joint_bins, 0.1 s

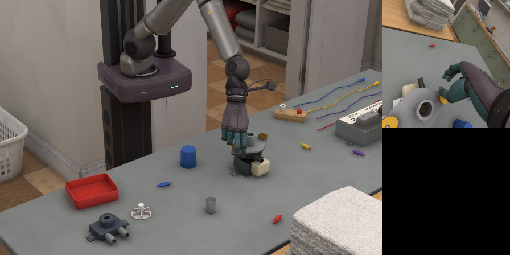R joints -34 42 -29 90 -17 26 62, 646 68 104, 1 0 -100, 85 -53 0, 25, tips 20 32 122, 24 72 125, 7 72 125, -9 40 65, -21 39 59. Torso joints 729. Base. Camera 2046 -820 1014, -79 41 -45, 46 89 0

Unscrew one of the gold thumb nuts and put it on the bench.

126 126 127 132 127 126 129 103 127 126 128 128 128 128 128 128 128 128 128 128 128 128 128 128 128 128 128
